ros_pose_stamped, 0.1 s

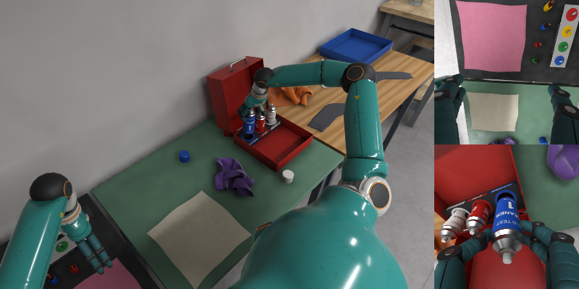R 568 -411 168, 32 -11 -94, 31 95 -1, 36, tips 0 -27 145, 12 27 146, -12 25 146. L 450 336 238, -1 0 -100, 100 0 -1, 126, tips 0 75 145, 12 -74 147, -12 -74 147. Base. Camera -44 335 948, 53 -48 -70, -69 -72 -2
right_pose: {position: {x: 0.5677, y: -0.4111, z: 0.1676}, orientation: {x: 0.156, y: 0.973, z: -0.031, w: 0.169}}
right_gripper: {position: 0.0362}
right_thumb: {thumb_x: 0.0000, thumb_y: -0.0275, thumb_z: 0.1450}
right_index: {index_x: 0.0115, index_y: 0.0267, index_z: 0.1462}
right_middle: {middle_x: -0.0115, middle_y: 0.0249, middle_z: 0.1464}
left_pose: {position: {x: 0.4499, y: 0.3357, z: 0.2378}, orientation: {x: -0.709, y: -0.705, z: 0.004, w: 0.001}}
left_gripper: {position: 0.1261}
left_thumb: {thumb_x: 0.0000, thumb_y: 0.0751, thumb_z: 0.1454}
left_index: {index_x: 0.0115, index_y: -0.0740, index_z: 0.1466}
left_middle: {middle_x: -0.0115, middle_y: -0.0740, middle_z: 0.1466}
base: {forward: 0.0000, left: 0.0000, turn_left: 0.000}

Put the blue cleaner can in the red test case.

right_pose: {position: {x: 0.5765, y: -0.4071, z: 0.1672}, orientation: {x: 0.151, y: 0.973, z: -0.028, w: 0.170}}
right_gripper: {position: 0.0213}
right_thumb: {thumb_x: 0.0000, thumb_y: -0.0060, thumb_z: 0.1375}
right_index: {index_x: 0.0115, index_y: 0.0086, index_z: 0.1408}
right_middle: {middle_x: -0.0115, middle_y: 0.0078, middle_z: 0.1411}
left_pose: {position: {x: 0.4491, y: 0.3353, z: 0.2385}, orientation: {x: -0.709, y: -0.705, z: 0.004, w: 0.000}}
base: {forward: -0.0001, left: -0.0002, turn_left: 0.000}
